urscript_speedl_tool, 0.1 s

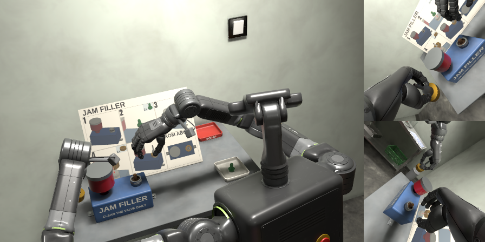R -165 761 1036, -24 96 17, -93 -17 -33, 32, tips 15 23 124, 21 70 125, 4 71 125, -12 71 122, -28 73 109. L -371 758 887, -28 96 -6, 20 0 -98, 17, tips 17 -32 124, 24 -64 126, 6 -63 125, -10 -43 56, -22 -42 51. Base. Camera 955, -4 53 85, 100 7 0

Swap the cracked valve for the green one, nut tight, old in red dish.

speedl(in_tool([0.014, 0.142, 0.106, 0.24, -0.25, -0.77]), a=5) # right
rq_move(169) # right
set_thumb([0.000, 0.000, 0.000]) # right
set_index([0.000, 0.000, 0.000]) # right
set_middle([0.000, 0.000, 0.000]) # right
set_ring([0.000, 0.000, 0.000]) # right
set_little([0.000, 0.000, 0.000]) # right
speedl(in_tool([0.000, 0.000, 0.000, 0.00, 0.00, 0.00]), a=5) # left
rq_move(249) # left
set_thumb([0.000, 0.000, 0.000]) # left
set_index([0.000, 0.000, 0.000]) # left
set_middle([0.000, 0.000, 0.000]) # left
set_ring([0.000, 0.000, 0.000]) # left
set_little([0.000, 0.000, 0.000]) # left
set_base([0.000, 0.000, 0.00])
